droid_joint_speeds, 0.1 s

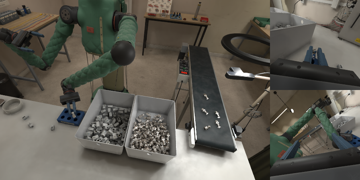R joints 19 32 9 133 -62 79 -6, 527 -213 391, -1 100 -7, 92 -2 -39, 110. L joints 98 15 -130 113 -149 111 139, 761 78 103, 80 55 -25, 55 -83 -4, 17. Torso joints 628. Base. Camera 1195 531 822, -70 -13 -70, -22 97 5

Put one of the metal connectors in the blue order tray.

[0.00, 0.00, 0.00, 0.00, 0.00, 0.00, 0.00, 0.00, 0.00, 0.00, 0.00, 0.00, 0.00, 0.00, 0.00, 1.00, 0.000, 0.000, 0.000, 0.00]
